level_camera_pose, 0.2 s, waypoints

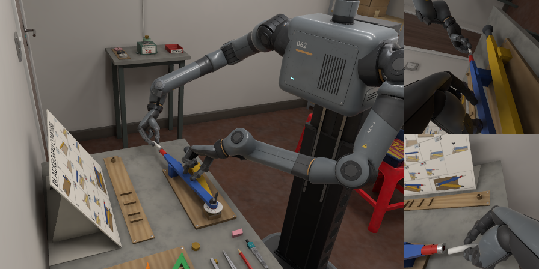R -151 734 1215, 47 64 -61, -88 36 -30, 0, tips 15 36 123, 24 54 124, 6 45 64, -14 43 56. L -4 712 986, -53 78 -34, 67 13 -73, 13, tips 17 -26 124, 25 -67 125, 6 -43 75, -13 -40 66. Camera 791, 3 49 87, 100 -6 0
R462683554547564439412536470000t500500500i500500500m500500500r500500500 L499678497447578466567513427013t500500500i500500500m500500500r500500500

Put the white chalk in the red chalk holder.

R462684554547564440412536470001t508521492i498479489 L499680496448579466568513428023t506509501i500499500
